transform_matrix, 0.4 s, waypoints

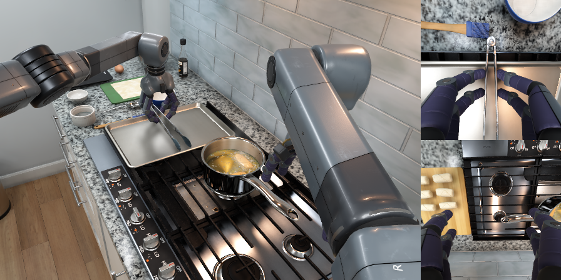R 684 27 268, 0 0 -100, 0 100 0, 151, tips 22 -87 176, 22 87 176, -22 87 176, -22 -87 176. L 680 729 78, 5 9 -100, 100 -2 5, 19, tips 22 19 175, 22 -19 175, -22 -21 174, -22 23 174. Camera 266 -292 744, 43 69 -58, 86 -51 4
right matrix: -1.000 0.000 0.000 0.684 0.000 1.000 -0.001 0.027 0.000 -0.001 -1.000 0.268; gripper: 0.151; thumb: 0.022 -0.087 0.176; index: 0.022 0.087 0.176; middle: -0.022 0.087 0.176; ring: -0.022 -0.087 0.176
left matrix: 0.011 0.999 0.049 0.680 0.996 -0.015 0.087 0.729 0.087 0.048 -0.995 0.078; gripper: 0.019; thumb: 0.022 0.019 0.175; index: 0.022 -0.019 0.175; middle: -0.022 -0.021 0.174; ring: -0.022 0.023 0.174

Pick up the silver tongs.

right matrix: -1.000 0.001 0.000 0.684 0.001 1.000 -0.001 0.026 0.000 -0.001 -1.000 0.268
left matrix: 0.012 0.999 0.049 0.680 0.996 -0.016 0.086 0.724 0.087 0.048 -0.995 0.112; gripper: 0.004; thumb: 0.022 0.015 0.173; index: 0.022 -0.012 0.172; middle: -0.022 -0.019 0.173; ring: -0.022 0.020 0.174
